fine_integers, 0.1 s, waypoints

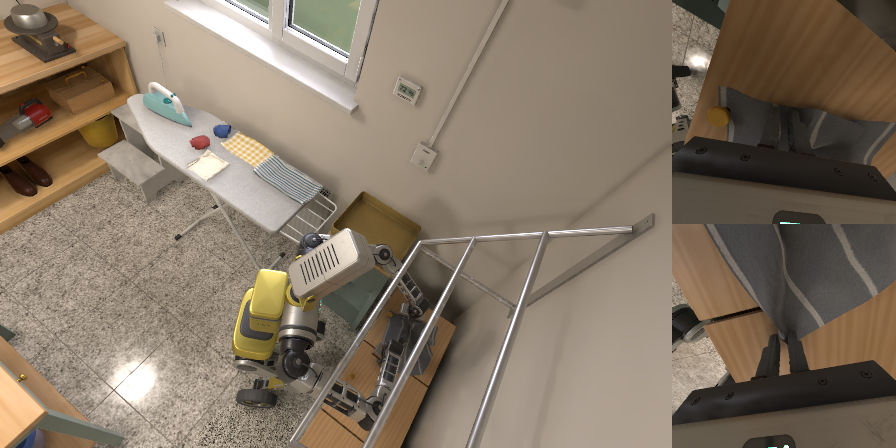R 439 -63 640, 2 4 -100, 87 -50 0, 13. L 558 155 631, 1 10 -99, 98 -20 -1, 13. Base. Camera -4 -518 2195, 9 59 -80, 98 8 18
43869,-6274,64025,-26994,-15676,-594,1286,55832,15547,63104,-23784,-19363,-1114,1261,0,0,0

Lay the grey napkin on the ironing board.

43988,-6272,63910,-27128,-15551,-575,656,57091,15481,62006,-23854,-19422,-1259,1522,-7,4,-1
